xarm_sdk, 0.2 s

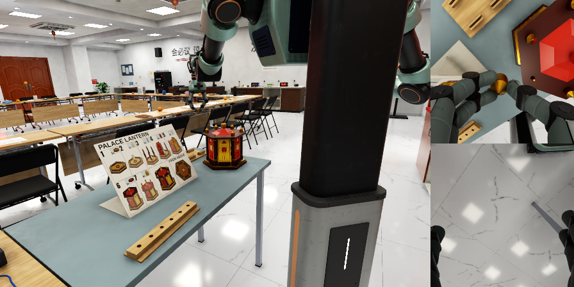R 412 -422 977, 0 0 -100, 0 100 0, 126, tips 0 -75 146, 12 74 147, -12 74 147. L 663 244 1079, 0 3 -100, 6 -100 -3, 8, tips 0 12 145, 12 -14 146, -12 -13 146. Base. Camera -590 395 1249, 94 -18 -28, -19 -98 -3
right.set_servo_cartesian([411.8, -421.9, 976.8, 179.7, -0.1, -179.9])
right.set_gripper_position(850)
right.move_thumb(0.0, -74.9, 145.6)
right.move_index(11.5, 73.7, 146.7)
right.move_middle(-11.5, 73.7, 146.7)
left.set_servo_cartesian([662.8, 244.2, 1079.2, -178.4, 0.1, 3.5])
left.set_gripper_position(57)
left.move_thumb(0.0, 12.4, 144.7)
left.move_index(11.5, -13.5, 145.8)
left.move_middle(-11.5, -12.7, 145.6)
base.move(0.0, 0.0, 0.0)

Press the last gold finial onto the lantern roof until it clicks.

right.set_servo_cartesian([411.9, -420.3, 977.6, 180.0, -0.1, -179.9])
right.move_index(11.5, 73.6, 146.8)
right.move_middle(-11.5, 73.6, 146.8)
left.set_servo_cartesian([663.0, 246.1, 1079.2, -178.6, 0.0, 3.5])
left.set_gripper_position(0)
left.move_thumb(0.0, -4.6, 136.6)
left.move_index(11.5, 1.6, 139.7)
left.move_middle(-11.5, 3.9, 138.1)
base.move(-7.3, -28.6, -0.9)
